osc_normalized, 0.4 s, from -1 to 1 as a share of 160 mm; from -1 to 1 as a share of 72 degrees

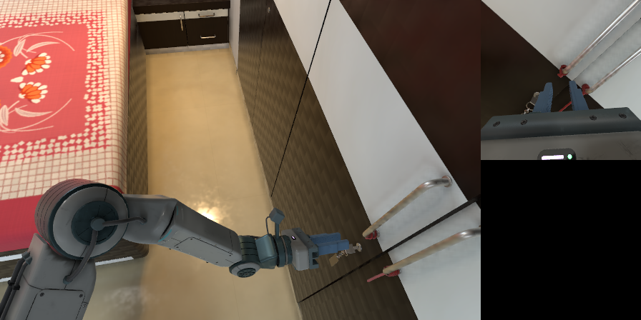R 352 -605 996, -2 -100 0, -67 1 75, 28. Camera 200 -320 1644, 53 -13 -84, -18 -98 4

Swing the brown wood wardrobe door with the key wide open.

[0.001, -0.009, 0.282, -0.002, -0.229, 0.006, 0.48]
